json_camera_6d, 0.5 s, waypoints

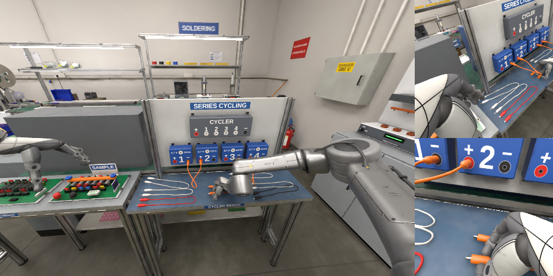R 31 291 721, -48 78 41, 6 -44 90, 4, tips 17 36 122, 18 66 123, 7 47 80, -11 44 71. L -435 107 423, 33 89 33, -26 42 -87, 104, tips 9 10 133, 25 -112 135, 6 -113 135, -11 -113 131. Base. Camera 1341, 0 -90 -44
{"right": {"position": [0.031, 0.291, 0.721], "rotation": [-0.877, -0.452, -0.163, 0.057, -0.436, 0.898], "gripper": 0.004, "thumb": [0.017, 0.036, 0.122], "index": [0.018, 0.066, 0.123], "middle": [0.007, 0.047, 0.080], "ring": [-0.011, 0.044, 0.071]}, "left": {"position": [-0.435, 0.107, 0.423], "rotation": [0.907, -0.199, -0.371, -0.264, 0.417, -0.870], "gripper": 0.104, "thumb": [0.009, 0.010, 0.133], "index": [0.025, -0.112, 0.135], "middle": [0.006, -0.113, 0.135], "ring": [-0.011, -0.113, 0.131]}, "base": [0.000, 0.000, 0.000]}

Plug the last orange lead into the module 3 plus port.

{"right": {"position": [0.031, 0.289, 0.720], "rotation": [-0.882, -0.444, -0.159, 0.057, -0.435, 0.899], "gripper": 0.000, "thumb": [0.018, 0.048, 0.118], "index": [0.021, 0.053, 0.118], "middle": [0.007, 0.047, 0.077], "ring": [-0.011, 0.044, 0.068]}, "left": {"position": [-0.435, 0.106, 0.424], "rotation": [0.907, -0.199, -0.371, -0.264, 0.417, -0.870], "gripper": 0.104, "thumb": [0.009, 0.010, 0.133], "index": [0.025, -0.112, 0.135], "middle": [0.006, -0.113, 0.135], "ring": [-0.011, -0.113, 0.131]}, "base": [0.000, 0.000, 0.000]}
